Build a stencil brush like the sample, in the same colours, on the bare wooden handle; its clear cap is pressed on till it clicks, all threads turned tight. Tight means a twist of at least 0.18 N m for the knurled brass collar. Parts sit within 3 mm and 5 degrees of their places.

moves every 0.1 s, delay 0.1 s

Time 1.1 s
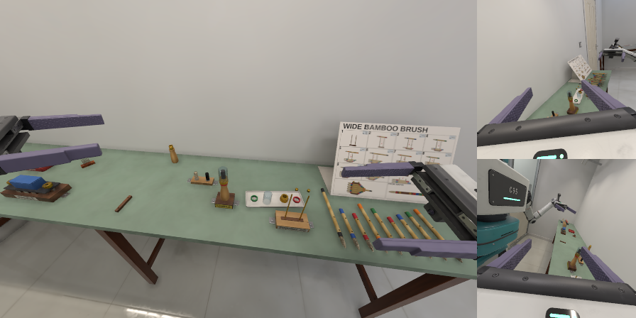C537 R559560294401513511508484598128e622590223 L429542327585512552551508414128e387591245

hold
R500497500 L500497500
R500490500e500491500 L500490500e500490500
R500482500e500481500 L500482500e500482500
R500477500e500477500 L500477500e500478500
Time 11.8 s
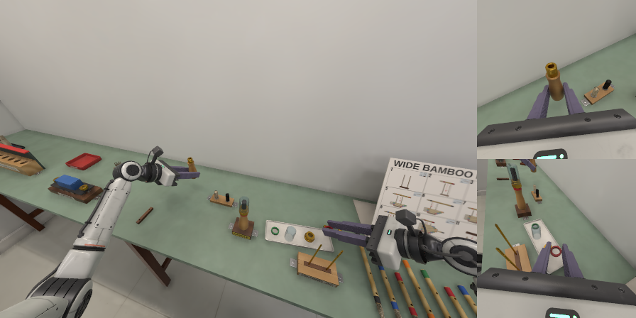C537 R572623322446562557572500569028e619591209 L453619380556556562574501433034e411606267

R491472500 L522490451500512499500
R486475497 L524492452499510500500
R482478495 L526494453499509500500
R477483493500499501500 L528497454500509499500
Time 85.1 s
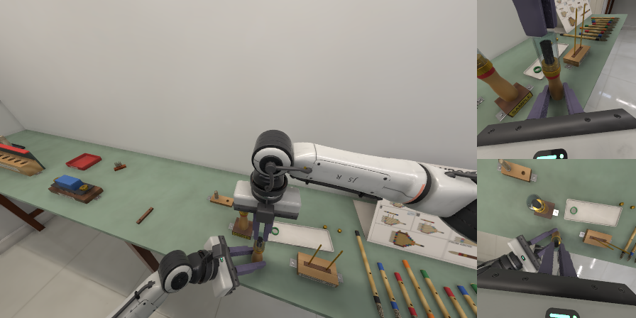C537 R515606303501600500598499482013e586547282 L518641305577555532538501408034e413614231

R500506500
R500509500
R500512500
R501514500
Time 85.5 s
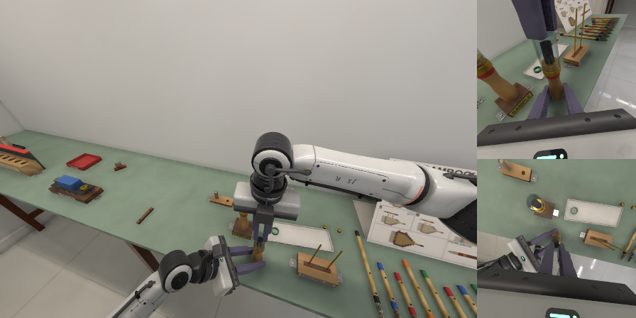C536 R514604305500600500598500481013e585544283 L517637306577555532538501407034e412610233

R501515500
R501516500
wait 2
R501511500
R501506500
R500501500
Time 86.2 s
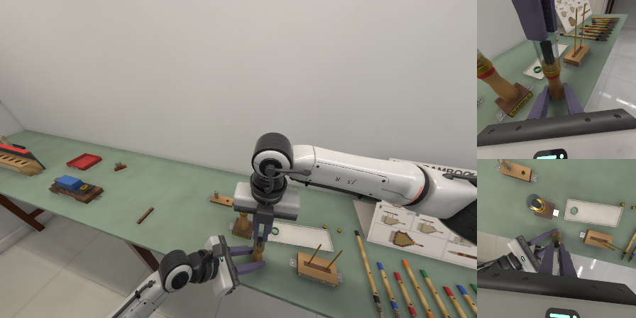C536 R514604305500600501598500481013e585544284 L517637306577555532538501407034e412610233

R500496500500500500528
R500495500
hold
hold
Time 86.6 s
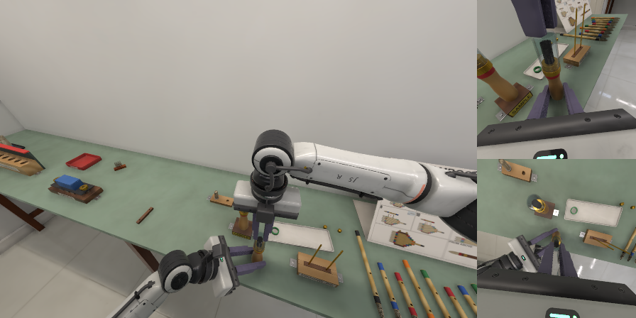C537 R515606303500600500598500482025e586547282 L518641305577555532538501408034e413614230

R500501501
R500505500
R500510500
R500513500
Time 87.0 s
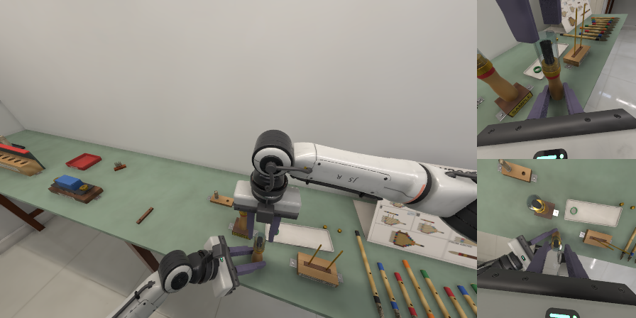C537 R515607303500600500598500482041e586547282 L518641305577555532538501408034e413614230

R500512500
R500507500
hold
hold
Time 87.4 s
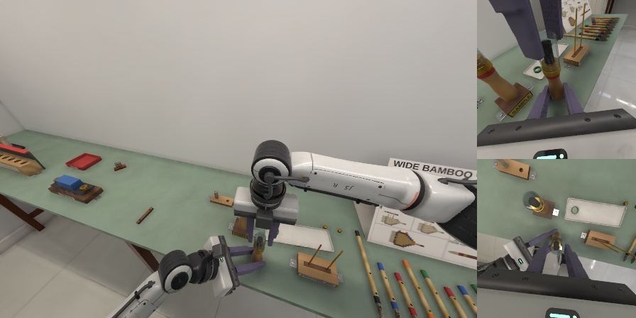C537 R515611303500600500598500482041e586549282 L518641305577555532538501408034e413614230

R500500500500500500497
hold
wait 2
R500500501500500500497
hold
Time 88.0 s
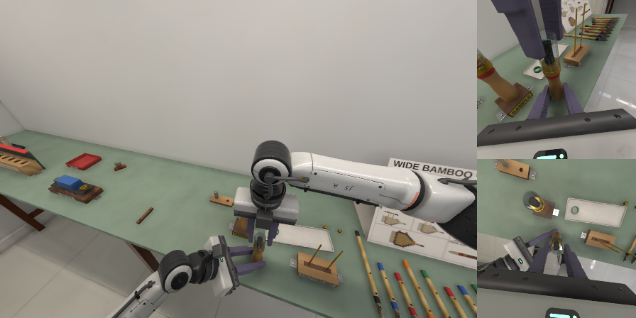C537 R515611303500600500598500482038e586549282 L518641305577555532538501408034e413614231

R500501500500500500497
hold
R500501500500500500497
hold
R500501500500500500497
hold
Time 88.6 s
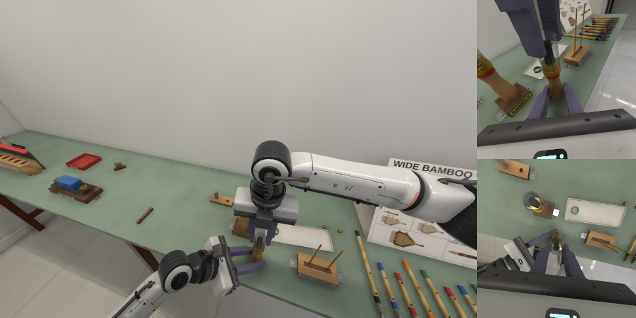C537 R515611303500600500598500482032e586549282 L518641305577555532538501408034e413614231

R500501500500500500497
hold
hold
R500500500
R500499500
R500498500
hold
R500497500
hold
hold
R500499500500500500524
R500501500 L499503500499500501522
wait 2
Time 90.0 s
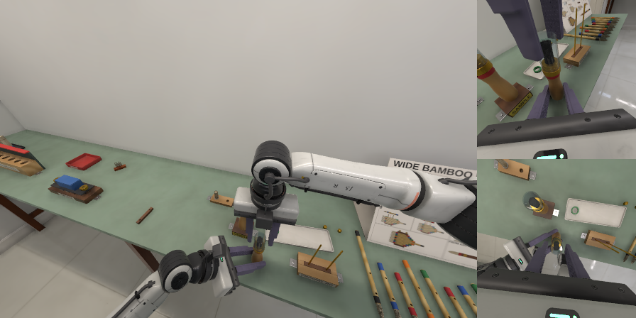C537 R515611303500600501598500482054e586549282 L518641305577556532538500408034e413614231

L500502500
hold
hold
R500499500 L499499500
R500492500 L494493497
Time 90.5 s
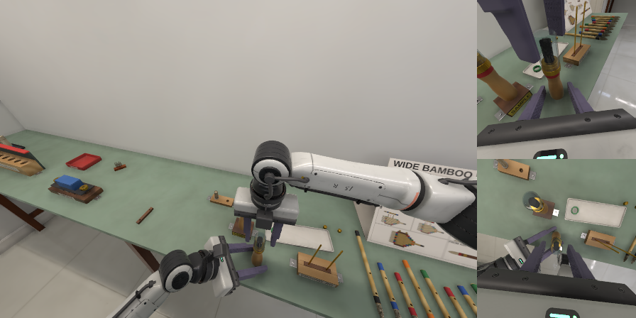C537 R515611303500600500598500482056e586549282 L518641305576556532538500408056e413614231

R500484500 L487487494
R501478498 L481482492
R502475495 L477480491e484492487
R506474488e506482498 L476479490e488493482
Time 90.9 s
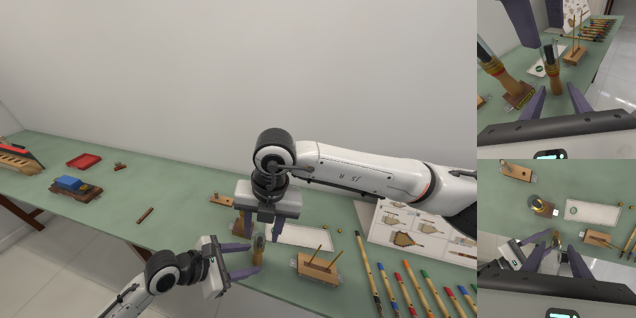C537 R515604303500600501598500482056e586546282 L511635302576556532538500408056e409612229

R509476481e511474495 L477479490
R509481481e512478494 L480482492
R506486485 L485487494
R503493492 L492493497
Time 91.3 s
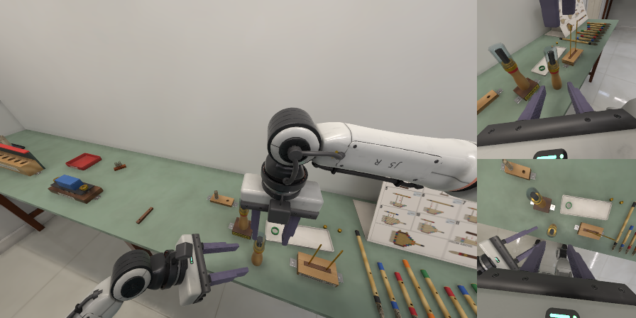C537 R518596297500600501598500482056e590539282 L501629299577556531538500407056e401609225

hold
hold
hold
R500500500
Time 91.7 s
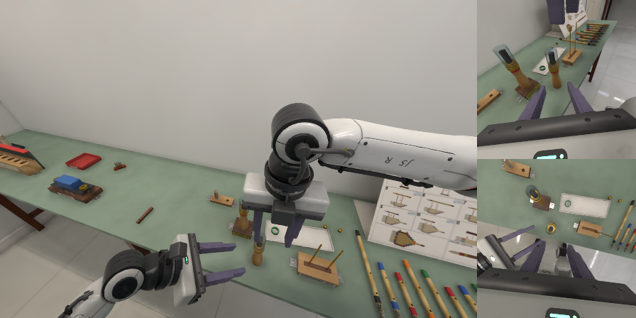C537 R519592294500600501598500482056e592536280 L500625297577556532538500408056e400606222

hold
hold
hold
hold
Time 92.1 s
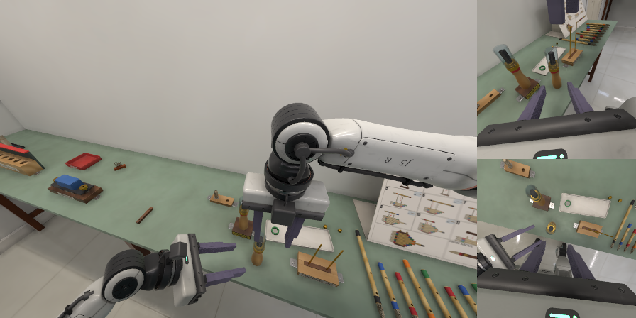C537 R519592294500600500598500482056e592536280 L500625297577556532538500408056e400606222

hold
hold
hold
hold
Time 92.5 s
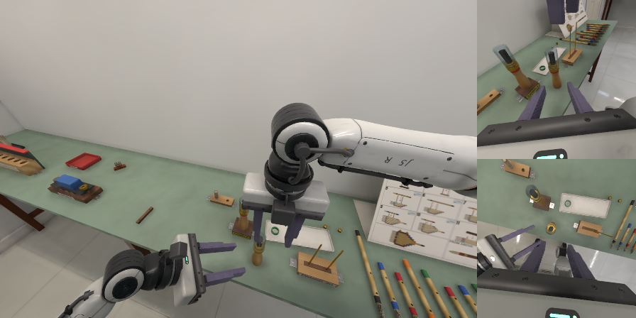C537 R519592294500600500598500482056e592536280 L500625297577556532538500408056e400606222

done
